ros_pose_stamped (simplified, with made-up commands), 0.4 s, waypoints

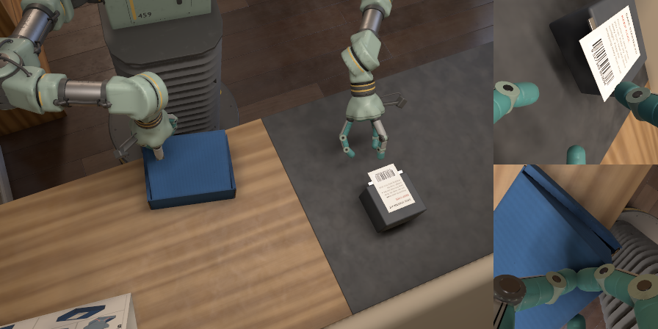R 477 -87 996, -2 0 -100, -99 -10 2, 26, tips 0 -7 143, 7 5 142, -41 25 147. L 582 440 928, 74 2 -67, 65 20 73, 72, tips 0 45 147, 38 -22 147, -38 -21 147. Base. Camera 980 -70 2024, -36 16 -92, 26 96 6
right_pose: {position: {x: 0.4769, y: -0.0873, z: 0.9955}, orientation: {x: 0.741, y: -0.671, z: -0.007, w: 0.008}}
right_gripper: {position: 0.0263}
right_thumb: {thumb_x: 0.0000, thumb_y: -0.0065, thumb_z: 0.1433}
right_index: {index_x: 0.0073, index_y: 0.0047, index_z: 0.1421}
right_middle: {middle_x: -0.0414, middle_y: 0.0247, middle_z: 0.1468}
left_pose: {position: {x: 0.5817, y: 0.4398, z: 0.9279}, orientation: {x: 0.574, y: 0.710, z: 0.266, w: 0.310}}
left_gripper: {position: 0.0716}
left_thumb: {thumb_x: 0.0000, thumb_y: 0.0448, thumb_z: 0.1470}
left_index: {index_x: 0.0375, index_y: -0.0216, index_z: 0.1472}
left_middle: {middle_x: -0.0377, middle_y: -0.0214, middle_z: 0.1473}
base: {forward: 0.0000, left: 0.0000, turn_left: 0.000}

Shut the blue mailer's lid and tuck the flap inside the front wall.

right_pose: {position: {x: 0.5068, y: -0.0809, z: 0.9962}, orientation: {x: 0.594, y: -0.802, z: -0.041, w: 0.049}}
right_gripper: {position: 0.0235}
right_thumb: {thumb_x: 0.0000, thumb_y: -0.0058, thumb_z: 0.1426}
right_index: {index_x: 0.0069, index_y: 0.0040, index_z: 0.1419}
right_middle: {middle_x: -0.0430, middle_y: 0.0209, middle_z: 0.1469}
left_pose: {position: {x: 0.5257, y: 0.3707, z: 0.9587}, orientation: {x: 0.443, y: 0.806, z: 0.020, w: 0.391}}
left_gripper: {position: 0.1241}
left_thumb: {thumb_x: 0.0000, thumb_y: 0.0700, thumb_z: 0.1461}
left_index: {index_x: 0.0608, index_y: -0.0349, index_z: 0.1464}
left_middle: {middle_x: -0.0606, middle_y: -0.0348, middle_z: 0.1465}
base: {forward: 0.0002, left: -0.0001, turn_left: 0.000}
